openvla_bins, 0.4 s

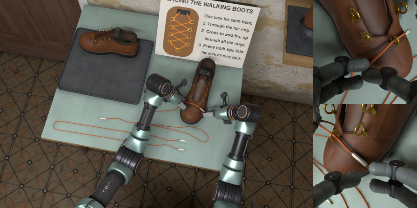R 215 37 1401, -54 2 84, 83 -18 53, 9, tips 0 -13 130, 12 13 130, -12 13 130. L 112 -7 1408, 45 28 85, 49 73 -49, 0, tips 0 5 130, 12 -3 132, -12 -9 130. Base. Camera 2144, 1 -36 -93

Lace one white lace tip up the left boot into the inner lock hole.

126 128 131 128 129 128 17 128 128 128 128 128 128 128 128 128 128 128 128 128 128 128 0 128 128 128 128 128 128 128 128 128 128 128 128
